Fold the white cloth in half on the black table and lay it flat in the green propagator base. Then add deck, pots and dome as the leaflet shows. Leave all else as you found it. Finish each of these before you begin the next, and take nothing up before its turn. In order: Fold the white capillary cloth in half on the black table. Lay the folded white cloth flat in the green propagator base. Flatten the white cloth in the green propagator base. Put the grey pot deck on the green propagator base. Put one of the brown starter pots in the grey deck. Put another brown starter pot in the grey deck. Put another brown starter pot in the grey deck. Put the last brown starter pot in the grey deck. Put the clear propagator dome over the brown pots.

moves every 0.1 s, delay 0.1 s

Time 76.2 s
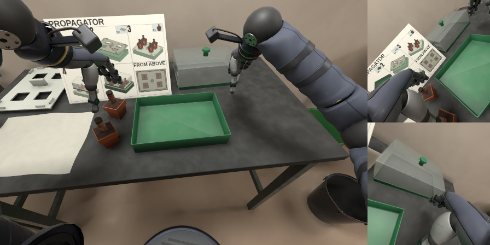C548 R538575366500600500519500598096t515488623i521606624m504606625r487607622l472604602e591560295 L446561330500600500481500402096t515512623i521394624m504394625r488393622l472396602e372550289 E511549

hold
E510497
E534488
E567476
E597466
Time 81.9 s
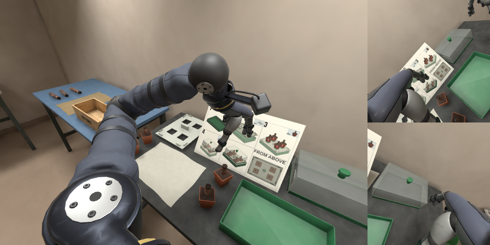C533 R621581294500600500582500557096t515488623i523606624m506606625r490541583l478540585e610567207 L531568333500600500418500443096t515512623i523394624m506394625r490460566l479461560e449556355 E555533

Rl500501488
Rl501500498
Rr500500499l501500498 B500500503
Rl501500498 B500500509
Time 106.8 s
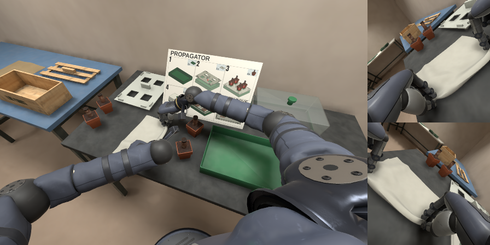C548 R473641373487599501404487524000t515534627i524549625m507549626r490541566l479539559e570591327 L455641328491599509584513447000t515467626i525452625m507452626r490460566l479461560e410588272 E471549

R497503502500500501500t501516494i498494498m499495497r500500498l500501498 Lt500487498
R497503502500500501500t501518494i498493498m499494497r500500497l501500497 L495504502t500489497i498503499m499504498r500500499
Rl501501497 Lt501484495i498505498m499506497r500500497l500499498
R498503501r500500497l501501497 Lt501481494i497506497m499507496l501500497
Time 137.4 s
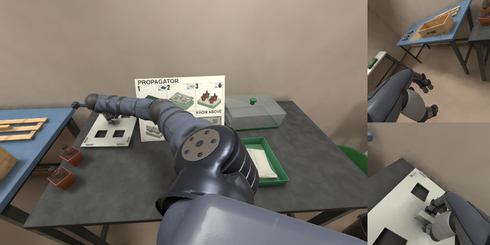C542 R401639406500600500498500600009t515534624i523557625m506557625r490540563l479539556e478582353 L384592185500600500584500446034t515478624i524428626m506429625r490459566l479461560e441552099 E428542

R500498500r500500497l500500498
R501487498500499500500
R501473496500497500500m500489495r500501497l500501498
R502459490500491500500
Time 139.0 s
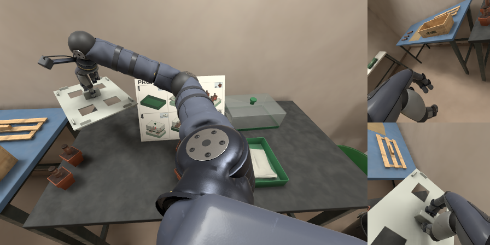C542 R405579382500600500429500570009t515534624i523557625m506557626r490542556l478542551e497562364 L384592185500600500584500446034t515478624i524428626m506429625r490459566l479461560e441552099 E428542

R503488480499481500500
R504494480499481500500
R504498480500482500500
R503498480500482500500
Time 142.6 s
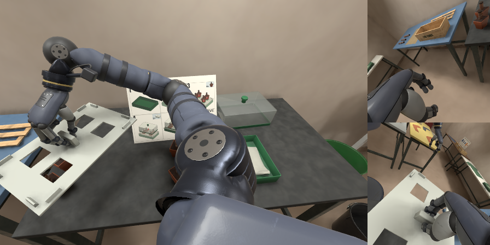C542 R415580322501600500456501410009t515534624i524557626m506557626r490543556l478542551e489568361 L384592185500600500584500446034t515478624i524428626m506429625r490459566l479461560e441552100 E428542

R501499501 L500500501 B495500445
B495500439
B495500433
R501499500 B494500428
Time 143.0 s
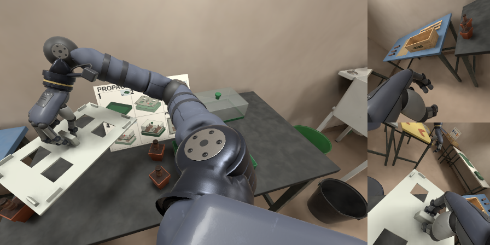C542 R415580322501600500456501410009t515534624i524557626m506557626r490543556l478542551e489568361 L384592185500600500584500446034t515478624i524428626m506429625r490459566l479461560e441552100 E428542

L500500501 B494500425
B494500422
B493501421
B493500420
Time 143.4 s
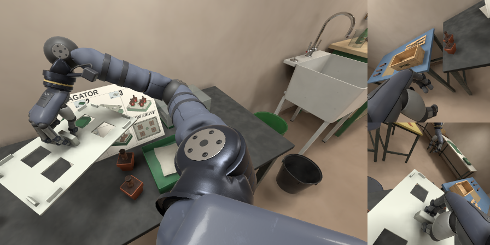C542 R415580322501600500456501410009t515534624i524557626m506557626r490543556l478542551e489568361 L384592185500600500584500446034t515478624i524428626m506429625r490459566l479461560e440552100 E428542

R501498500500501501500 B493500421
B494500423
R501499499500500500500 B494500425
R500499499 B494500429
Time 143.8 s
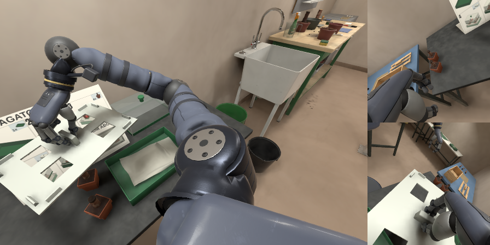C542 R415579323500600500455500411009t515534624i524557626m506557626r490543556l478542551e490568361 L384592185500600500584500446034t515478624i524428626m506429625r490459566l479461560e440552100 E428542

B494500435
B495500441
R500499499 B496500447
L500500498 B496500455
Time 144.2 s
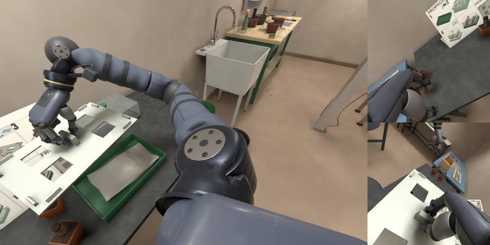C542 R415580322500600500455500411009t515534624i524557626m506557626r490543556l478542551e490568361 L384592185500600500584500446034t515478624i524428626m506429625r490459566l479461560e440552100 E428542

R499499499 B497500463
B498500472
B498500481
R499499499 L500500499 B499500490
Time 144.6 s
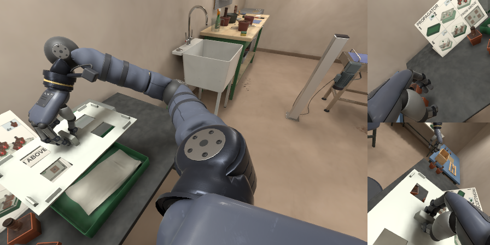C542 R415580322500600500455500411009t515534624i524557626m506557626r490543556l478542551e489568361 L384592185500600500584500446034t515478624i524428626m506429625r490459566l479461560e440552100 E428542

hold
hold
R500499499t502522492i497489496
hold
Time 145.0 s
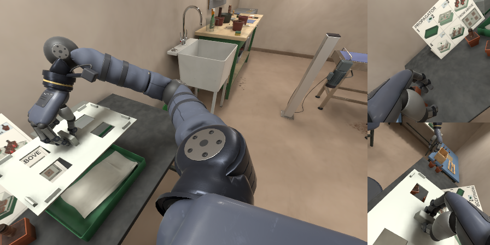C542 R415580322500600500455500411009t515534624i524557626m506557626r490543556l478542551e489568361 L384592185500600500584500446034t515478624i524428626m506429625r490459566l479461560e441552100 E428542

hold
hold
hold
R500510500
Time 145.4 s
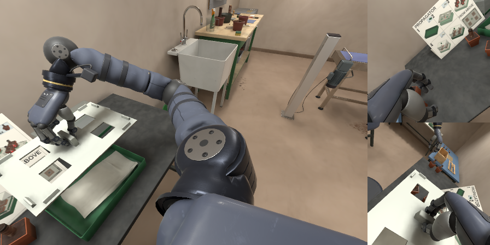C542 R415579322500600500455500411009t515534624i523557626m506557626r490543556l478542551e489568361 L384592185500600500584500446034t515478624i524428626m506429625r490459566l479461560e441552100 E428542

R500522499
R500534499
R500542500
R500547500
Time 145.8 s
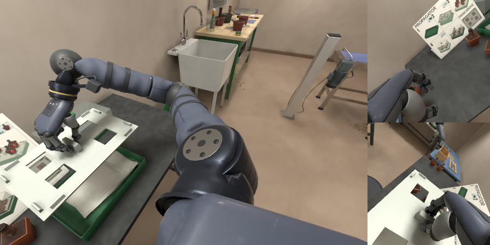C542 R414589322500600500455500411009t515534624i523557626m506557626r490543556l478542551e492572361 L384592185500600500584500446034t515478624i524428626m506429625r490459566l479461560e441552100 E428542

R500547499
R500546499500499500500
R500544499
R501536499
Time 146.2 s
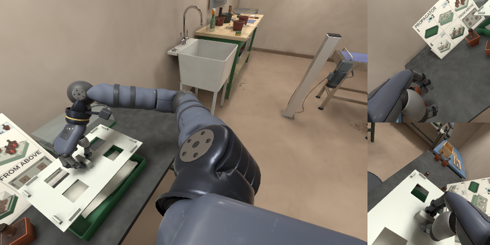C542 R414610322501600500456500410009t515534624i523557626m506557626r490543556l478542551e497578360 L384592185500600500584500446034t515478624i524428626m506429625r490459566l479461560e441552100 E428542

R501525500
R500512500
hold
hold
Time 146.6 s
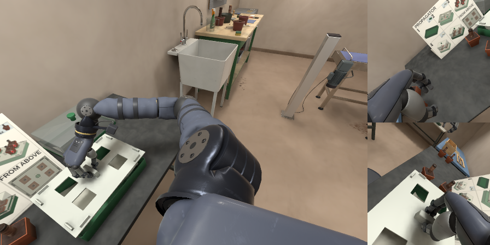C542 R414622322501600500456500410009t515534624i523557626m506557626r490543556l478542551e498582359 L384592185500600500584500446034t515478624i524428626m506429625r490459566l479461560e441552099 E428542

hold
hold
R501498500
hold
hold
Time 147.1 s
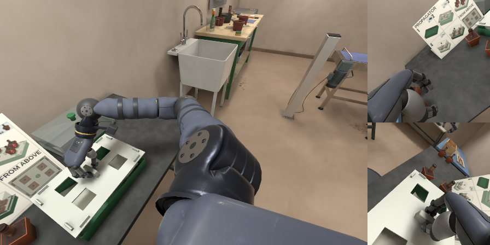C542 R414622322501600500456500410009t515534624i523557626m506557626r490543556l478542551e498582359 L384592185500600500584500446034t515478624i524428626m506429625r490459566l479461560e441552100 E428542

hold
R500505499498499501500
R500510499496499502500e504501500
R500512499
R501511500
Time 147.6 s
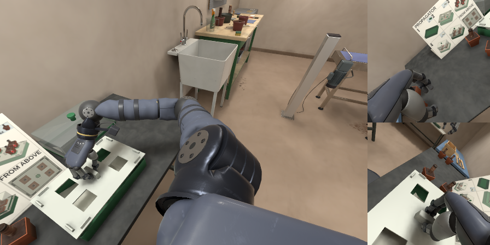C542 R414624321499600497457497410009t515534624i523557626m506557626r490543556l478542551e499583359 L384592185500600500584500446034t515478624i524428626m506429625r490459566l479461560e441552100 E428542

R501510500
R500508500
hold
hold
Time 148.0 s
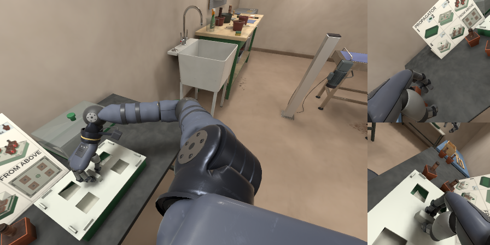C542 R414629321499600496457496410009t515534624i523557626m506557626r490543556l478542551e500584358 L384592185500600500584500446034t515478624i524428626m506429625r490459566l479461560e441552100 E428542

R500500500
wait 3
Rt501511497i500494498m500495498
R500499500t499500500i500499500m500499500
Rt500499500i500502500m500501500
Rt500498500i499503500m500503500
Rt500497500i499504500m500504500
Rt500493500i500509500m500509500r500499502l500499501
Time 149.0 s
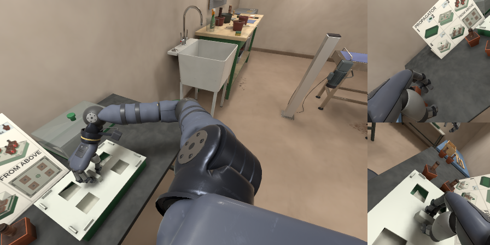C542 R414629321499600497457496410014t515531624i523560626m506559626r490543556l478542551e500584358 L384592185500600500584500446034t515478624i524428626m506429625r490459566l479461560e441552100 E428542

Rt500488500i500513500m500514500r500498506l500498505
Rt500492500i501511499m500511499r500499505l501498505
Rr500499503l501498504
Rr500499505l501500504
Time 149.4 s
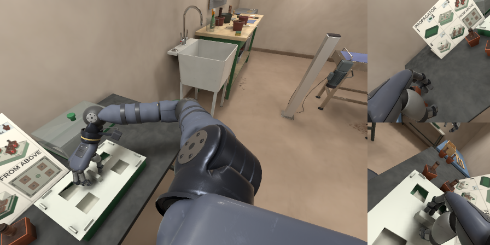C542 R414629321499600497457496410037t515521625i523572625m506572626r490541561l479539555e500584358 L384592185500600500584500446034t515478624i524428626m506429625r490459566l479461560e441552100 E428542

Rr500499505
R500493499l500500503
R500483499t500499500
R498477490500504500500
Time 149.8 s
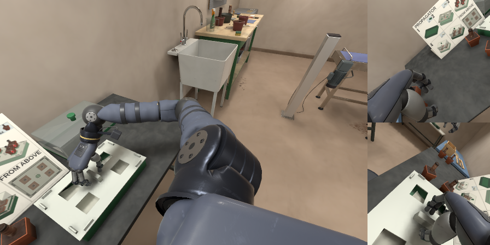C542 R414627321499600496457496410038t515520625i524574625m506573625r490540566l479539559e500584358 L384592185500600500584500446034t515478624i524428626m506429625r490459566l479461560e441552100 E428542

R495477477500510500500i500501500m500501500
R493482468501514500500
R492488464501516500500
R491491463500517500500
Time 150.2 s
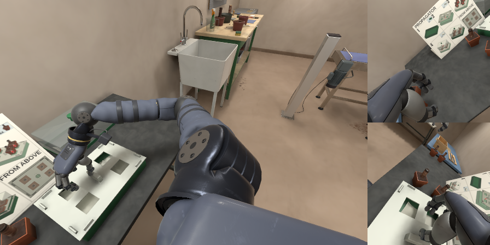C542 R412618310498600498443497418040t515520624i524574625m506574625r490540566l479539559e498582359 L384592185500600500584500446034t515478624i524428626m506429625r490459566l479461560e441552100 E428542

R491492463500517500500
R492492463500517500500
R492492464500517499500
R491491464500516499500
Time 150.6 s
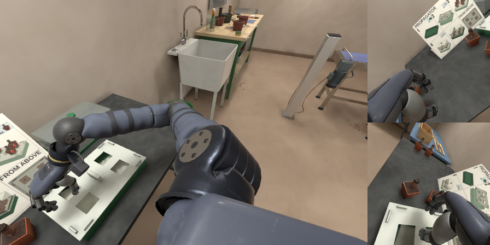C542 R408615294498600499423498436040t515520624i524574625m506574625r490540566l479539559e491585356 L384592185500600500584500446034t515478624i524428626m506429625r490459566l479461560e441552100 E428542

R492492463500516500500
R492492464500517500500
R492492464500517499500
R491492463501517499500
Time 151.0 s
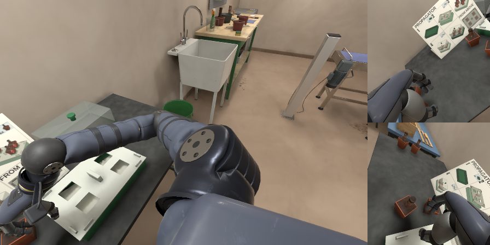C542 R403611276499600499408499460040t515520624i524574625m506574625r490540566l479539559e472591346 L384592185500600500584500446034t515478624i524428626m506429625r490459566l479461560e441552100 E428542

R492494463501516499500
R494501471500513500500
R496511483500508500500
R499512493500504500500
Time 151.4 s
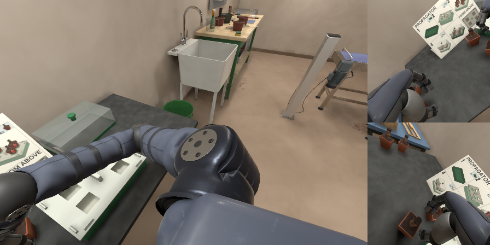C542 R401611264500600500403500478040t515520624i524574625m506574625r490540566l479539559e461594336 L384592185500600500584500446034t515478624i524428626m506429625r490459566l479461560e441552100 E428542

hold
R500501500
hold
hold
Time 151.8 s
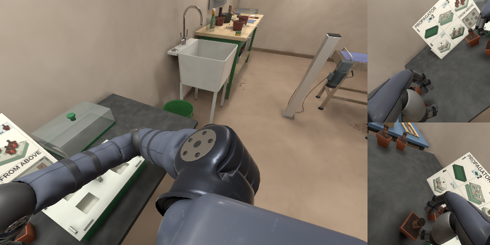C542 R400613263500600500402500480040t515520624i524574625m506574625r490540566l479539559e460596333 L384592185500600500584500446034t515478624i524428626m506429625r490459566l479461560e441552100 E428542

hold
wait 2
R500501500
hold
hold
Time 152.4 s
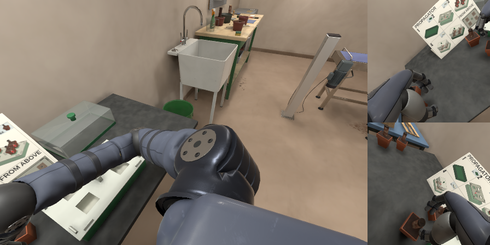C542 R400613263500600500402500480040t515520624i524574625m506574625r490540566l479539559e460596334 L384592185500600500584500446034t515478624i524428626m506429625r490459566l479461560e441552100 E428542

hold
E509501
E533504
E566508
E598512
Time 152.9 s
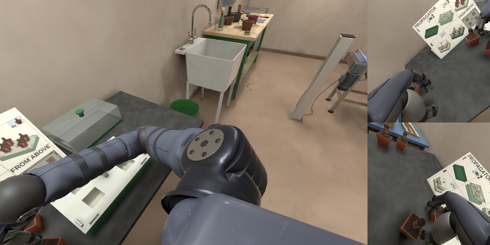C543 R403613270500600500401500487040t515520624i524574625m506574625r490540566l479539559e469596336 L381592194500600500579500439034t515478624i524428626m506429625r490459566l479461560e431551104 E432543

E621515
E630517
E624516
E604513
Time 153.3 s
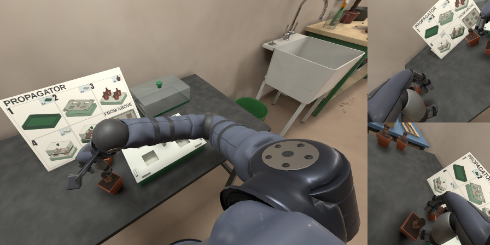C546 R437611311500600500408500538040t515520624i524574625m506574625r490540566l479539559e526595336 L380590256500600500539500408034t515478624i524428626m506429625r490459566l479461560e378550153 E462547

E572509
hold
hold
hold
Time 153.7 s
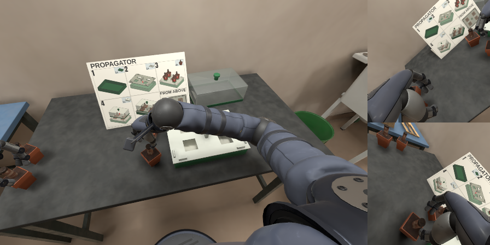C549 R465611326500600500424500564040t515520624i524574625m506574625r490540566l479539559e557594322 L393589290500600500509500400034t515478624i524428626m506429625r490459566l479461560e361549193 E480549

hold
hold
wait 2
R501507500
R501515500t500501500
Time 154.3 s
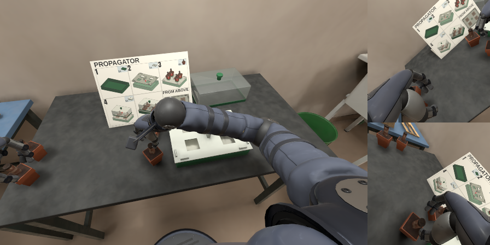C549 R465611326500600500424500565040t515520624i524574625m506574625r490540566l479539559e558594322 L394589291500600500508500400034t515478624i524428626m506429625r490459566l479461560e361549194 E480549

R500519500t501506499i500498500m500498499
R500518500t500504500i500497500m500497500
R500516500t500505500i500496500m500496500e505503497
R500514500i500496500m500496500
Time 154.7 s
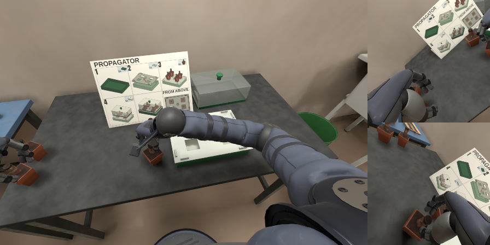C549 R466619326500600500424500565033t515524624i524572625m506572625r490540566l479539559e560597319 L394589291500600500508500400034t515478624i524428626m506429625r490459566l479461560e361549194 E480549

R501508500t500504500i500496500m500496500
Rt500504500i500496500m500496500
Rt500504500i500496500m500496500
Rt500504500i500496500m500496500
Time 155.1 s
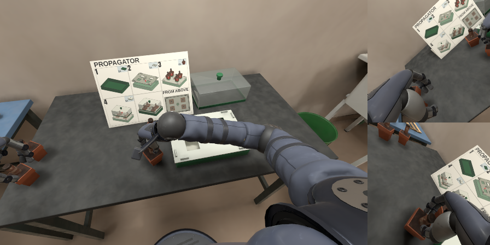C549 R466622326500600500424500565024t515528624i524567625m506567625r490540566l479539559e562597318 L394589291500600500508500400034t515478624i524428626m506429625r490459566l479461560e361549194 E480549

Rt500504500i500496500m500496500
Rt500504500i500496500m500496500
Rt500502500i500496500m500496500
Rt500499500i500496500m500501500
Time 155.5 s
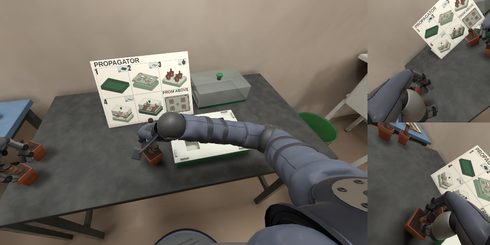C549 R466622326500600500424500565017t515531625i524562625m506563625r490540566l479539559e562597318 L394589291500600500508500400034t515478624i524428626m506429625r490459566l479461560e361549194 E480549

Ri500495500m500501500
Rt500504499i500499500m500498499
R500498500t501511497i499498499m500495499r500501498l500501499
R502489501r500500497l501500497
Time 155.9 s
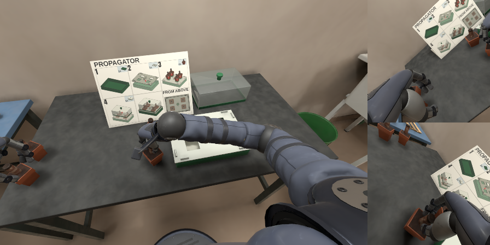C549 R466622326500600500424500565016t515530625i524560626m506563625r490540566l479539559e562597318 L394589291500600500508500400034t515478624i524428626m506429625r490459566l479461560e361549194 E480549

R505478503500501500500i499497499
R514469508500503500500t500510497i499495498m499494497r500500497l501501497
R523464513500505500500t501511497i499494498m499493497r500500497l501500497
R530464516500506500500t501513497i499493498m500493497
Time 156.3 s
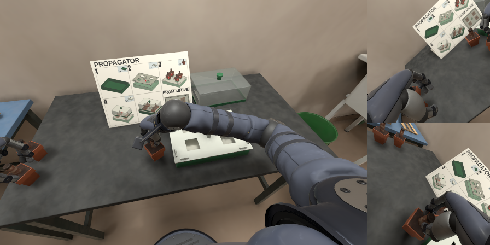C549 R470611329500600500426500568014t515533624i524561625m506562625r490540562l479540556e563594321 L394589291500600500508500400034t515478624i524428626m506429625r490459566l479461560e361549194 E480549

R532466518500507500500t501515495i499492497m500493497r500500497l500500498
R533469519500507500500t501516495m500492497l500500498
R535472519500508499500r500501497
R538480521500508499500l500501498
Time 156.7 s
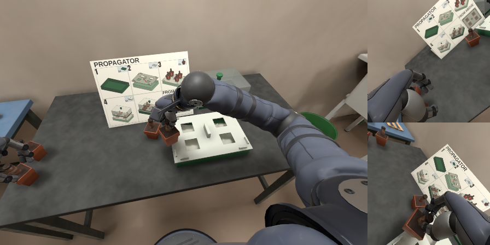C549 R485597337499600500434499575013t515533624i524561625m506561625r491540559l479539553e572586322 L394589291500600500508500400034t515478624i524428626m506429625r490459566l479461560e361549194 E480549

R541489523500509500500
R543495523499509500500r499501499
R543498524500509500500
R543502524500510500500r499501499l500501499e537487480
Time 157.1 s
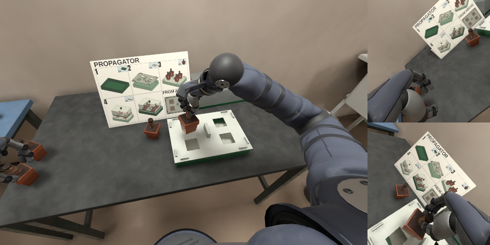C549 R503592347500600500445500583013t515533624i524561625m506561625r490541557l479540552e586580318 L394589291500600500508500400034t515478624i524428626m506429625r490459566l479461560e361549194 E480549

R543504523500510499500
R542506524500509499500
R542509523500509500500r500502499
R541512523501509500500
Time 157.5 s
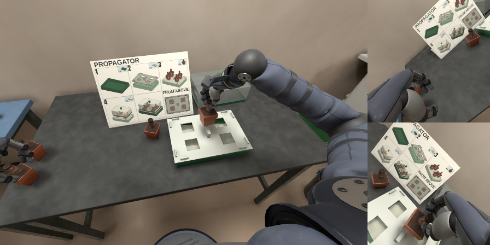C549 R522595357500600500458500591013t515533624i524561625m506561625r490542556l478541551e602575309 L394589291500600500508500400034t515478624i524428626m506429625r490459566l479461560e361549194 E480549

R538515521501508500500
R526517514500506500500
R513518507500503500500
R504511503
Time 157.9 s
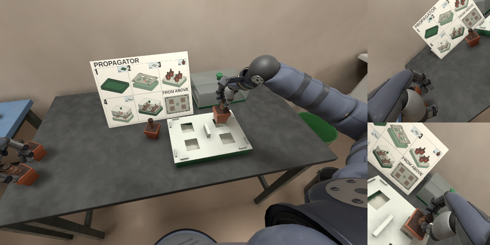C549 R536602365500600500467500594013t515533624i524561625m506561625r490543556l478541551e611571300 L394589291500600500508500400034t515478624i524428626m506429625r490459566l479461560e361549194 E480549

R501504500
hold
hold
hold
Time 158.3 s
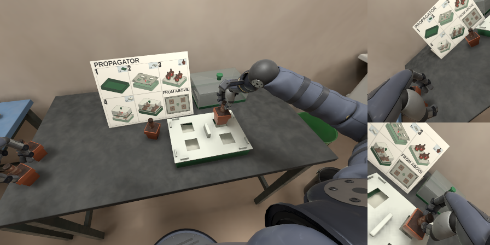C549 R537604365500600500468500595013t515533624i524561625m506561625r490543556l478541551e612571299 L394589291500600500508500400034t515478624i524428626m506429625r490459566l479461560e361549194 E480549

hold
R500504499502500500500
R501510498504499500500
R501518498
R501522499
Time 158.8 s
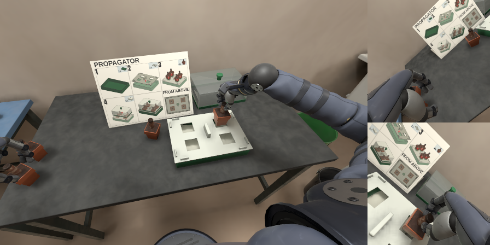C549 R537606365500600503467497594013t515533624i524561625m506561625r490543556l478541551e613570298 L394589291500600500508500400034t515478624i524428626m506429625r490459566l479461560e361549194 E480549

R500519500
R500514500
R500511500
R500510500
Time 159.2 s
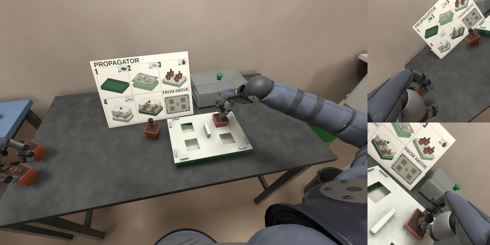C549 R537614365500600504467497594013t515533624i524561625m506561625r490543556l478541551e613572296 L394589291500600500508500400034t515478624i524428626m506429625r490459566l479461560e361549194 E480549

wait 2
R500501500
hold
Rt501512496i498493498m500494497
R500500500t500504499i499498499m500498499
Rt500499500i500501500m500501500
Rt500498500i500502500m500502500
Rt500497500i500503500m500503500
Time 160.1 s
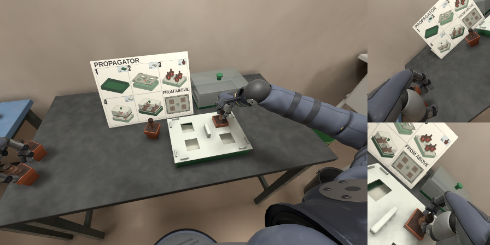C549 R537617365500600504467497594015t515532624i524562625m506562625r490543556l478541551e613573296 L394589291500600500508500400034t515478624i524428626m506429625r490459566l479461560e361549194 E480549

Rt500496500i500504500m500504500
R500499500t500488500i500512500m500512500r500498504l500500503
Rt500490500i500510500m500510500l500499503
Rr500498507l501498506
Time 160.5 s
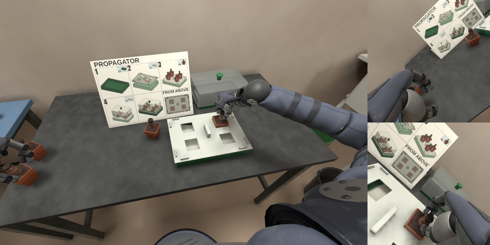C549 R537617365500600504467497594032t515524624i524570625m506571625r490542558l478541552e613573296 L394589291500600500508500400034t515478624i524428626m506429625r490459566l479461560e361549194 E480549

Rr500500504l500499503
Rr500500502 E505499
Rr500500502l500500502 E527495
E558489
